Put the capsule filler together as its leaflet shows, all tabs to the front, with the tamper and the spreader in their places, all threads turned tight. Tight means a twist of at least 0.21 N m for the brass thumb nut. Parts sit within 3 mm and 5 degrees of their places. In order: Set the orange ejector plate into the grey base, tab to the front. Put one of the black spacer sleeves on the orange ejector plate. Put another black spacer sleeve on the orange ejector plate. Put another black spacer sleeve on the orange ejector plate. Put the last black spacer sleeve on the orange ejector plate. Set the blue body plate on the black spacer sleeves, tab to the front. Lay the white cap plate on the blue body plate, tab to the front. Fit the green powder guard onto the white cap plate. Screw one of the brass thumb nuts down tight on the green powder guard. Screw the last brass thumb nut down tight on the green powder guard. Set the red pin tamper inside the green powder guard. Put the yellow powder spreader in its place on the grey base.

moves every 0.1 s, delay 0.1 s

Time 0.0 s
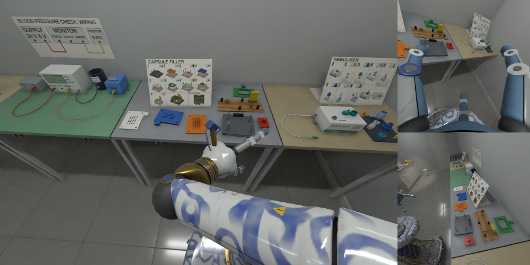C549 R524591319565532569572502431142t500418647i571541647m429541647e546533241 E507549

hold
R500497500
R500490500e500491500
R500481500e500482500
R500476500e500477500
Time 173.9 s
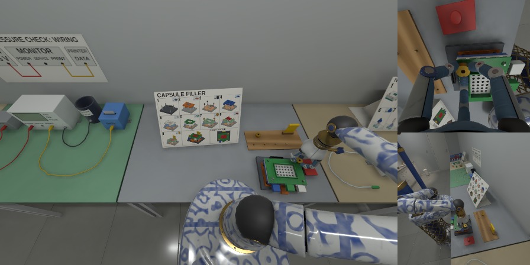C555 R608662327500600500432500427021t500481647i515509646m484510646e606575249 E500555

R500499500500554500500t500517492i481488488m520487488e491483507
R500499500500554500500t500519491i479487486m522486486
R501499499500555500500
R501499499500555500500e489482509
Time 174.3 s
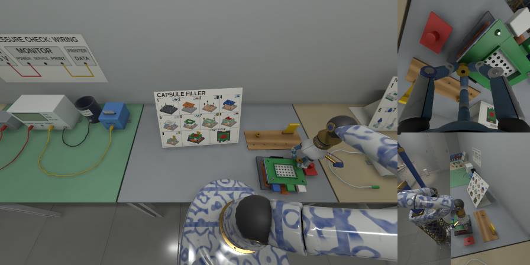C555 R607662327500600500400500496020t500481646i514509646m485510646e602568252 E500555

R500499499500554501500t500518491
R501499499500555501500
R500499499500554500500e487483511
R500498499500555500500
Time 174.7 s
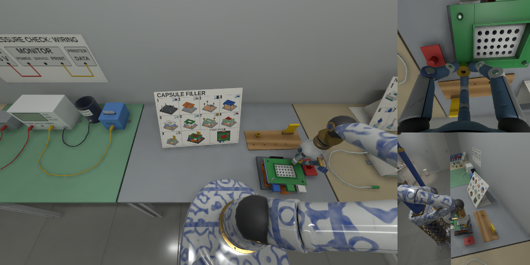C555 R607662327500600500426500568020t500482646i514510646m485511646e597560257 E500555

R501498499500555500500
R501499499500555500500e485484513
R500498498500555500500
R500498498500555501500
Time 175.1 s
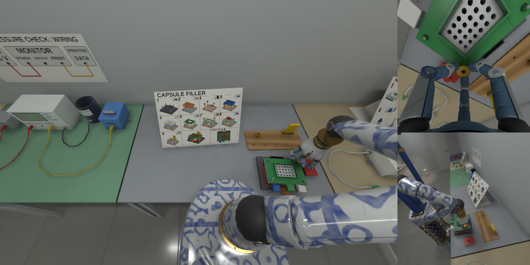C555 R607662327500600500495500600020t500482646i515510646m485511646e591553262 E500555

R500498499500556501500e486487513
R500498498500555500500m521483485
R500498498500554500500
R500498499500555500500e486490513
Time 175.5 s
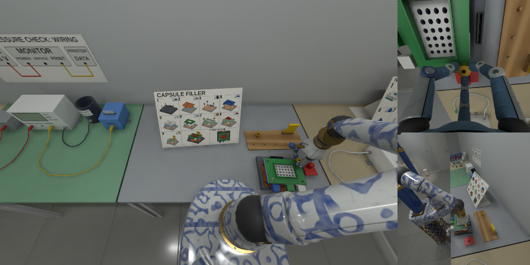C555 R607662327500600500567500574020t500482646i515510647m486511646e585548268 E500555

R500498498500555500500
R500498498500555500500
R500498499500555500500i477486485m520484486e487493512
R500498499500554500500
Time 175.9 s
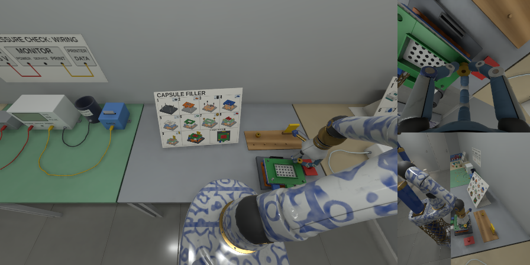C555 R607662327500600500600500504020t500482646i515509647m486511646e580545274 E500555

R500498499500555500500
R499498499500555500500e488494511
R499498499500555500500
R500498499500554500500
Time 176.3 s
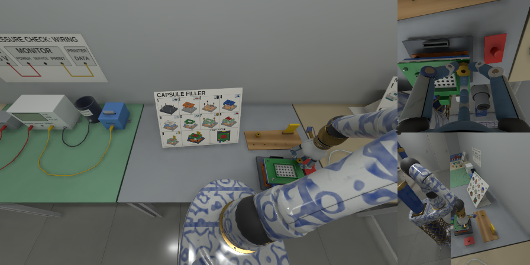C555 R607662327500600500573500432020t500481647i515509646m485510646e575543279 E500555

R500498499500554500500t500519490i478488485e490496509
R500498499500554500500
R500498499500555500500
R500497500500552499500i479488487
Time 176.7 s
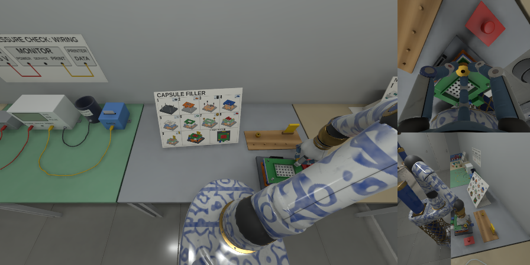C555 R607663327499600500504500400020t500481647i514509646m485509646e572542283 E500555

R500497500500533499500e494498504
hold
hold
hold
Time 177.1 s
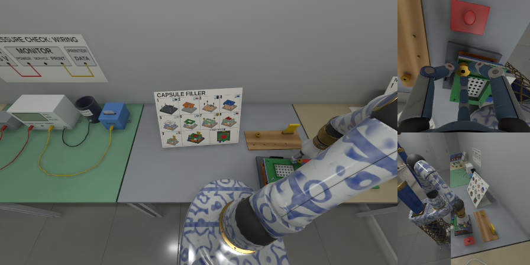C555 R607662327500600500465500406020t500481646i514510646m485510646e569541286 E500555

Rt500510496i489493494m511492494
R500496499t500499500i500499500m501500500
R500496499500498500500i501500500m499500500
R500497500500493500500t500499499i501501499m499500499
R500499500499475500500t500499499i502501499m499501499
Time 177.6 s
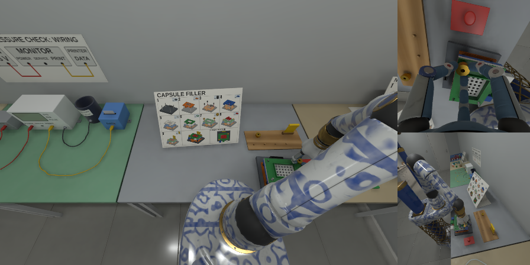C555 R608662327500600500468500405024t500478647i515510647m483511647e569541285 E500555

R500499500499455500500t500498500i502501500m498501500
R499499500499443500500t500494500i506503500m495503500
R500500500500440500500t500495500i506502500e511503487
R500500500500439501500t500498500m497501500
